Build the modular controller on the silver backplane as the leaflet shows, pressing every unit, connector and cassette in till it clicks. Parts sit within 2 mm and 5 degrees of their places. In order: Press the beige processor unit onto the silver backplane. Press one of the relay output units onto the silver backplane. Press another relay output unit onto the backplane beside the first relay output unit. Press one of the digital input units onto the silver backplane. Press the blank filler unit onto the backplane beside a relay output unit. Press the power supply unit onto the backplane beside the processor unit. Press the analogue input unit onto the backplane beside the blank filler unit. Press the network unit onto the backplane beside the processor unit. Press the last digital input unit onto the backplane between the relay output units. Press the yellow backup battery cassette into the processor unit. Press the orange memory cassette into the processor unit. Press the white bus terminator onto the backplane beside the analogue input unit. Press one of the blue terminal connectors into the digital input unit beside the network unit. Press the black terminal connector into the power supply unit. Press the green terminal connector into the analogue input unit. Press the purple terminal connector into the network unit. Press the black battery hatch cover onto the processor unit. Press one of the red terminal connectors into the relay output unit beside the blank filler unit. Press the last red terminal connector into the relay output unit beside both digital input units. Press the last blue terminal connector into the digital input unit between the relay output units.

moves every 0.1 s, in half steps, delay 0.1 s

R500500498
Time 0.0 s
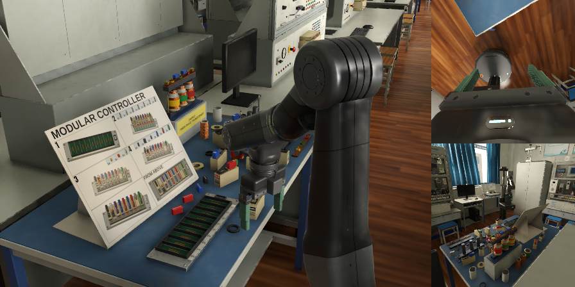C524 R527663493500600500572500570110e546550420

R506492499502498500500
R518480500501496502500
R539456499505492505500
R562434500506486508500
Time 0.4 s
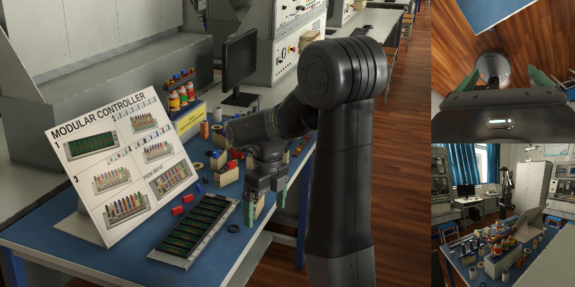C524 R530660493499600501570500571110e547550419

R578416500508482508500
R584410501508480510500
R584410501508480510500
R580414502508480508500
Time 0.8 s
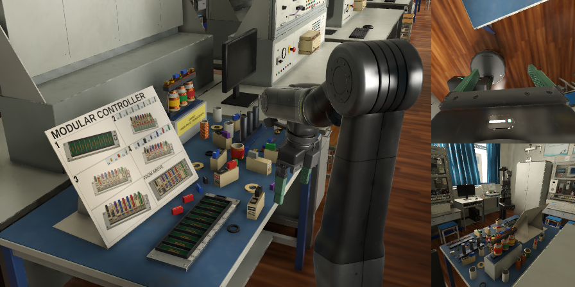C524 R547642494491599506560501580110e554548406

R566432501504484507500
R543454500503490505500
R522476501
R508490500500498500500
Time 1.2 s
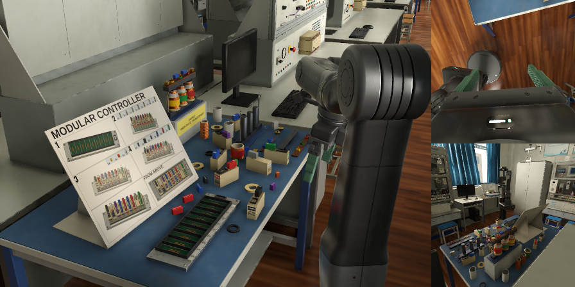C524 R559629494485598509552500586110e555548400

hold
hold
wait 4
R499498498
hold
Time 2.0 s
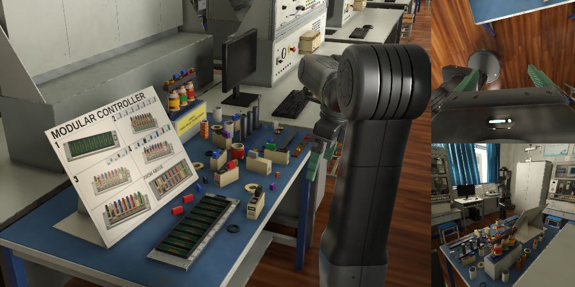C524 R559629494485598509551500586110e555548400

R498500500
R498500500
hold
B503505495
B509512487
B515521478
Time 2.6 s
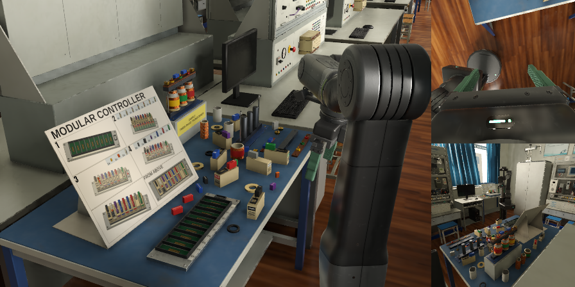C524 R560629494485598509552501586110e555548399

B520528471
B526535463
B531541456
B535546450
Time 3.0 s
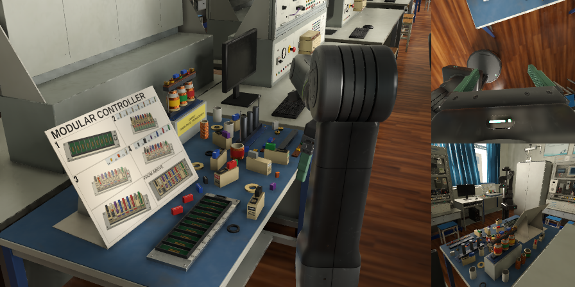C524 R555629492485598510557500582110e542548398

B538550446
B540553443
B541554441
B542555441
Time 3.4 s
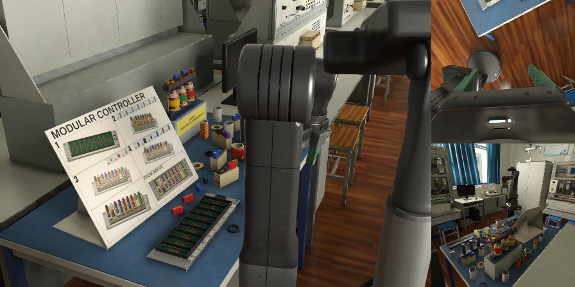C524 R544629490487598512571500571110e517548400

B542554441
B541553443
B538550447
B534545451
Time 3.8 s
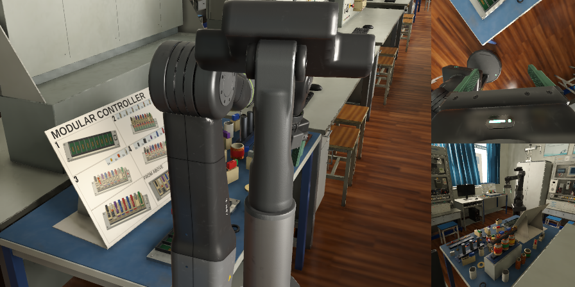C524 R532629490490598514582500557110e490548406

B530540456
B525534463
B520528471
B514520479
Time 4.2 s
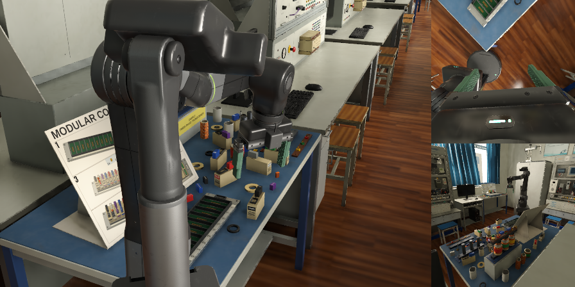C524 R524629491492598515588500547110e471548413

B509512487
B503505495
B502505496
B504511493
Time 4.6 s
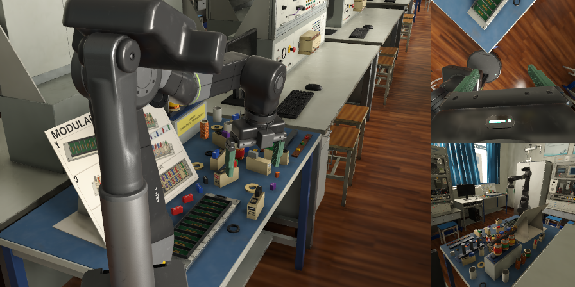C524 R521629492493598516591500542110e465548416

B507520487
B510527482
B513534477
B516540473
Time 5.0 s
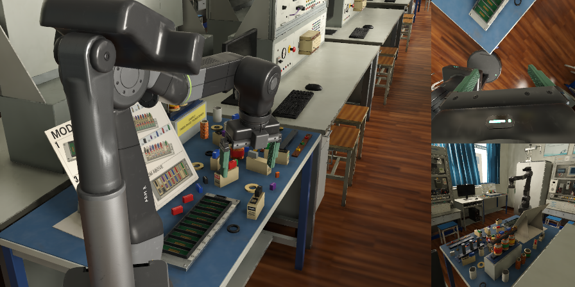C524 R517629491493598516592500539110e458548418

B518546468
B520551464
B522555461
B524559459
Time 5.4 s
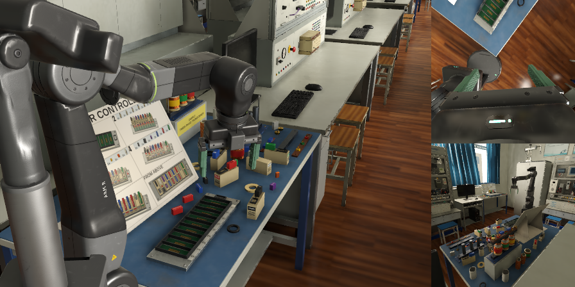C524 R505629491494598517595500530110e439548423

B525563457
B526565455
B527566454
B527567454
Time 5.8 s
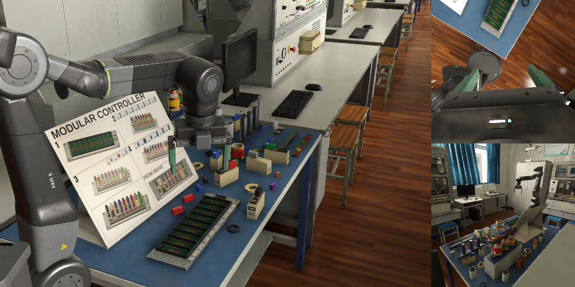C524 R488629492496598517598500518110e414548433

B527567454
B527566454
B526564455
B525561457
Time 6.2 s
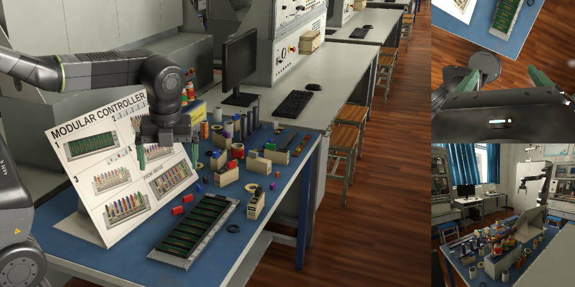C524 R470629496499598517600500504110e389548448

B523558460
B521554463
B519549466
B517544470
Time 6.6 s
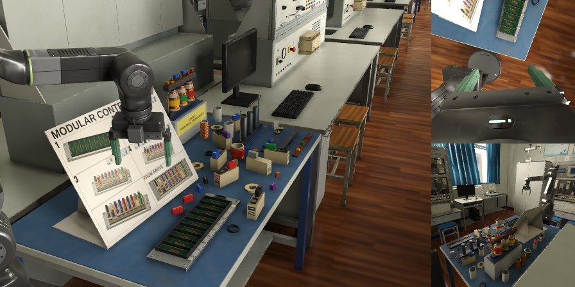C524 R454629502501598517600500492110e368548463

B515538474
B512531478
B509524483
B506517489
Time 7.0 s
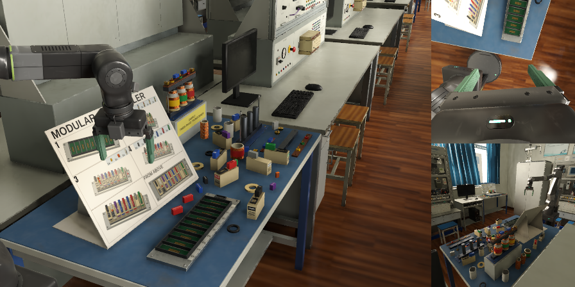C524 R446629506502598517599500485110e356548475

B503509494
hold
hold
hold
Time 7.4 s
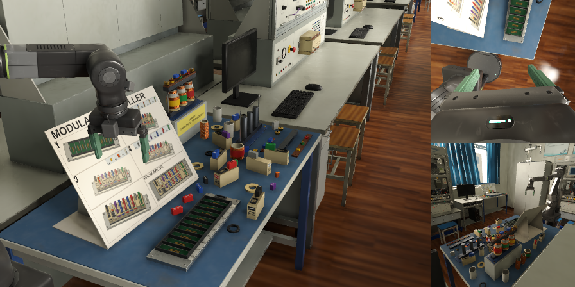C524 R442629507503598517598500482110e353548478

hold
hold
R483498510
R466496523502502499500
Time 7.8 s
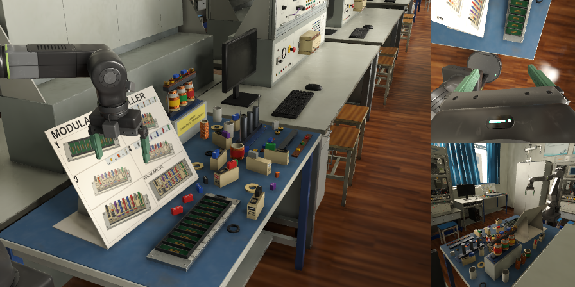C524 R442629507503598517598500482110e353548478

R437492541504504499500
R413490558504504499500
R396488568504504499500
R391490571506506499500
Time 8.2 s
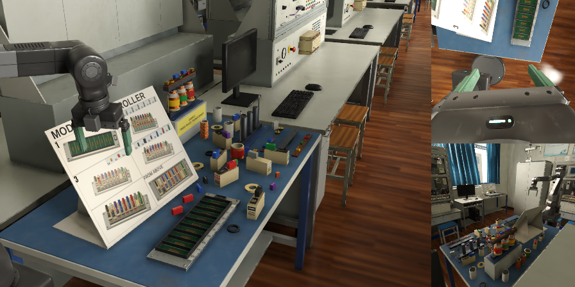C524 R431627515504598519598500479110e344549472

R391490571508506500500
R389488572508506500500
R389488572508506500500
R390488575508504500500
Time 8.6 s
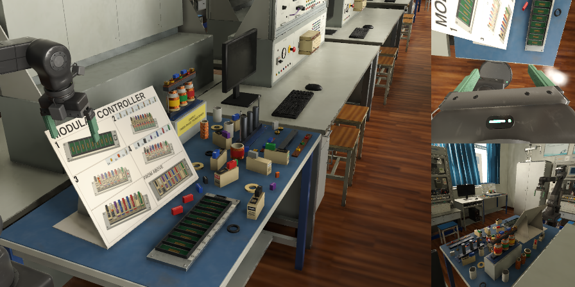C524 R404625533507597524597499474110e337552455

R390490575506504499500
R390490575506506499500
R390490575508506502500
R390490575508504502500
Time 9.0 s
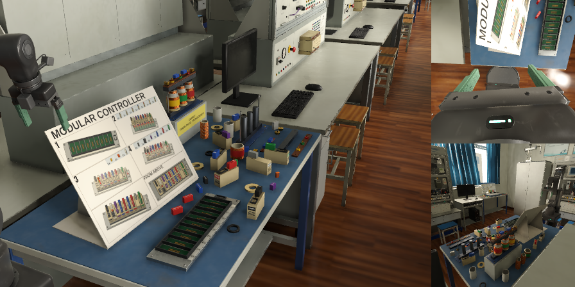C524 R381622548510596527595499470110e349554444

R392496575508504500500
R391506577506504499500
R398528577506506499500
R407552573506506499500
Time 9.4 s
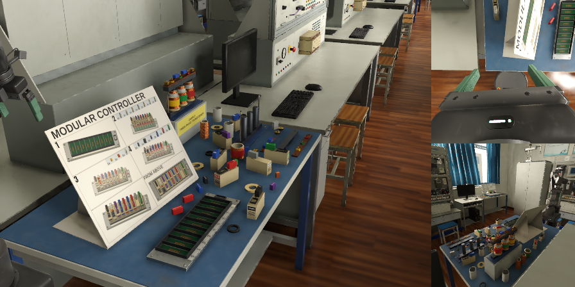C524 R359622564512594531594499467110e361551453

R426580563508504500500
R446600553508504500500
R468610540506504499500
R485606529506504499500
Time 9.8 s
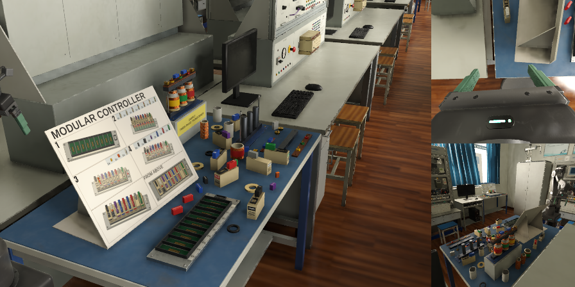C524 R345637575514593535593499463110e357548472

R496578516504504499500
R503546507
R503522503502500500500
R502512500
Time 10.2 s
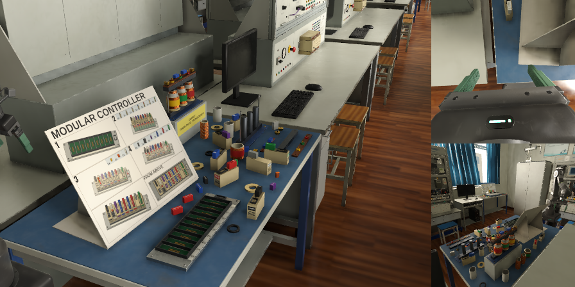C524 R343655580516592537592500461110e352548485

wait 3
R502500500
hold
R504500499
hold
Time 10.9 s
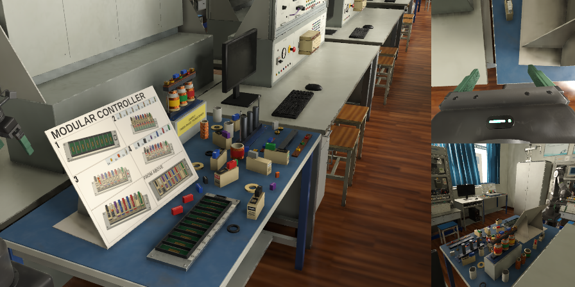C524 R343656580516591537592500461110e351548486

hold
hold
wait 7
B500504500
B500515501
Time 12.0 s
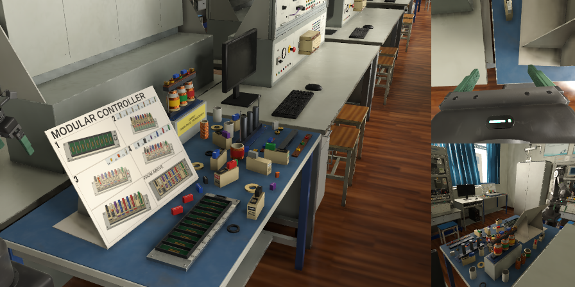C524 R344656580516591537592500461110e351548486

B499531502
R493500503 B498545502
B498553503
B498556503
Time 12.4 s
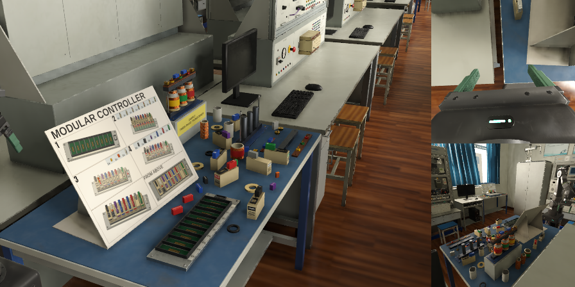C524 R330656585516591537592500461110e340548490

B499553503
B499544502
B499530502
B499514501
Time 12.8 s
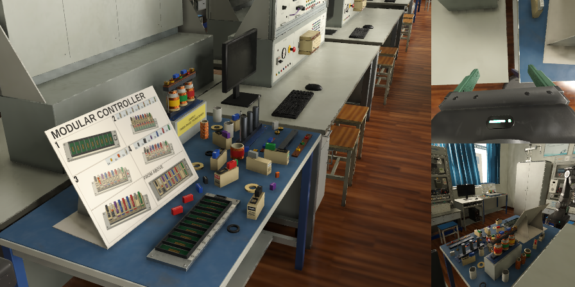C524 R309656594516591537592500462110e320548499

hold
hold
hold
hold
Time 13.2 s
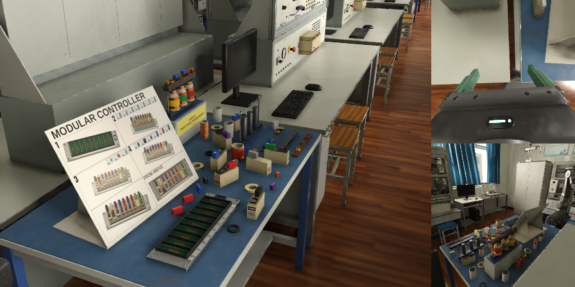C524 R308655594515591538592500462110e317548500

hold
hold
R515506508498500501497
R531514518496500501487
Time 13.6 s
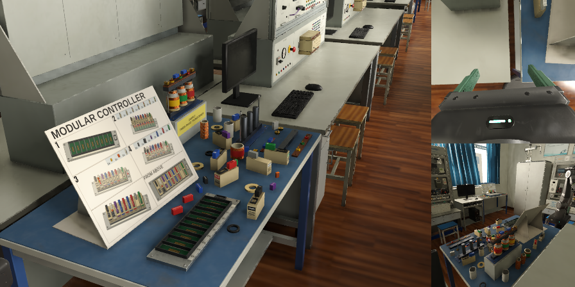C524 R308656594515591537593500462110e317548500

R555526536493500503500
R577536549489498504476
R591542558486498505500
R596546562486498505488
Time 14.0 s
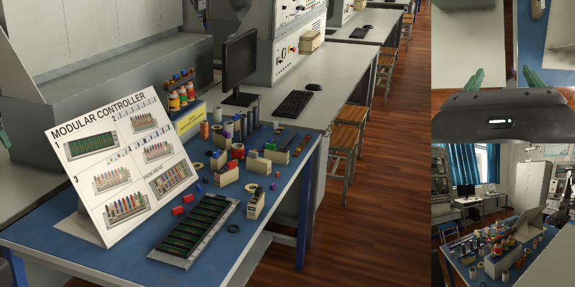C524 R321662603513594531593500463086e315549510

R598548562486498505500
R600548563486500505490
R598548562486500505500
R597550560486498505489
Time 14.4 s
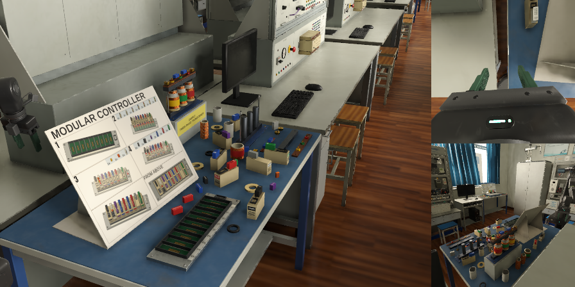C524 R342672616508597521593500464065e319555532

R595554559486498505500
R595556557487498503489
R593556557487498503500
R592558556486500505490
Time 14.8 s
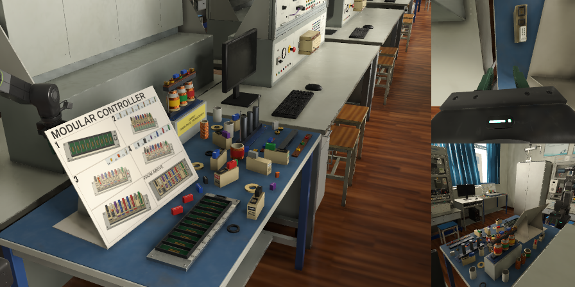C524 R362684629504599511594500465043e330567554

R586558553487500503500
R577554547489498504500
R554538533493498503500
R533522518496500501497
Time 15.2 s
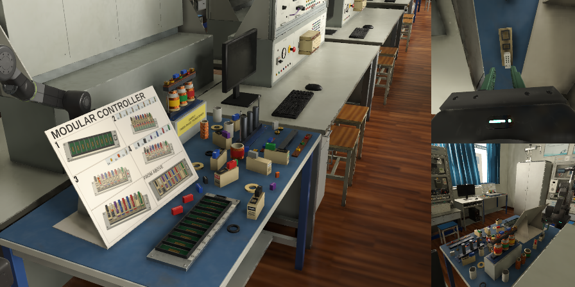C524 R380697640500600501594500466033e342584571

R515508508
R507504504
R504500501
hold
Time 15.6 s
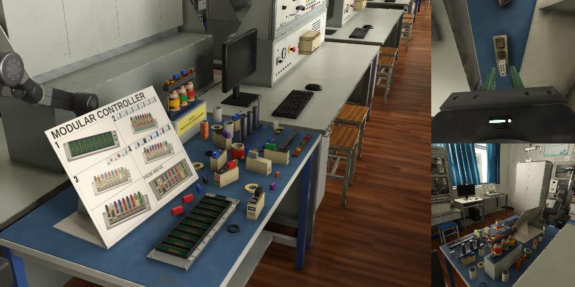C524 R383699642500600500594500466030e345589575

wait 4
R497498497
hold
hold
hold
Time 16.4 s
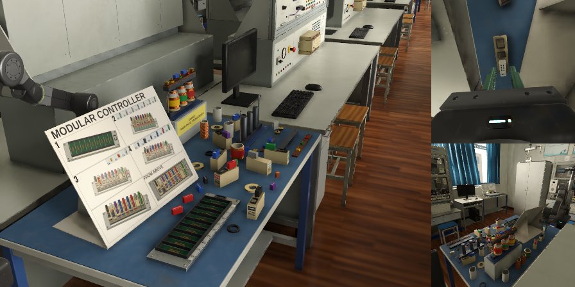C524 R383699642500600500594500466030e345589575

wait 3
R499506498
R499514498
R499522498
R497526497
R497526497
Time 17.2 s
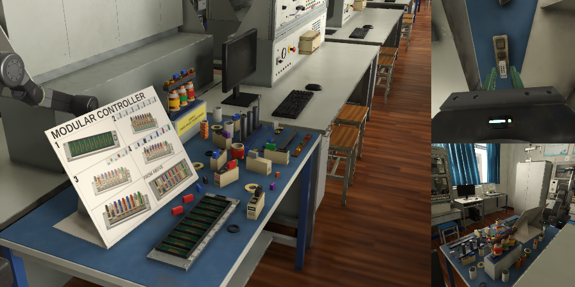C524 R383701642500600500594500466030e345590576

R499524498500500500500
R500524498
R500520498
R500510500
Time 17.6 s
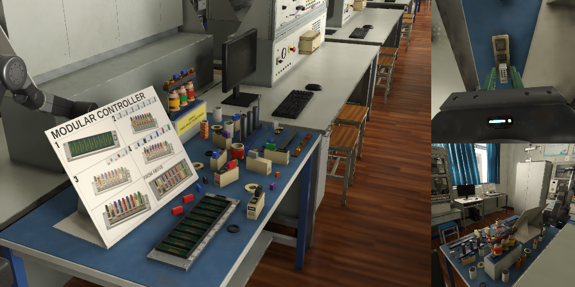C524 R383708642500600500594500466030e346593578

hold
hold
R500498498500500500470
hold
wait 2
